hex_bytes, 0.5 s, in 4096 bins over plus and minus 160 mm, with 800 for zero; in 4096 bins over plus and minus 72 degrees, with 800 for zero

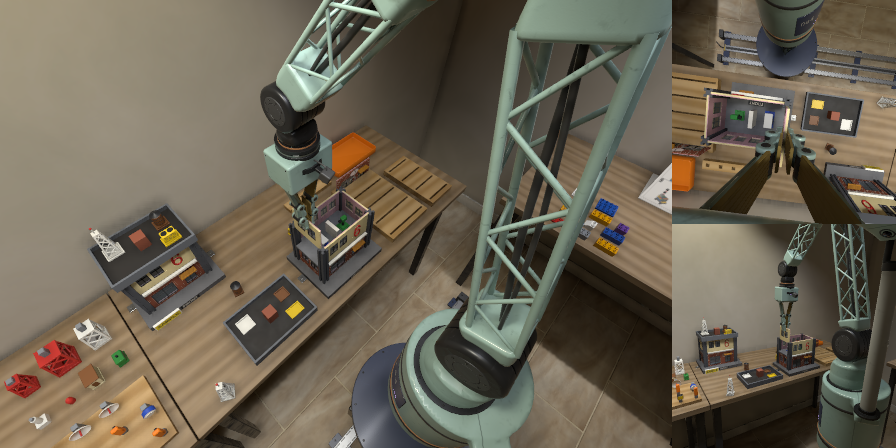R -73 674 516, 0 100 0, -71 0 -70, 5. Base. Camera 930, 1 80 60, 100 -1 0

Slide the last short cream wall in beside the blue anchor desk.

7FB7FE939800800800FFF800800800
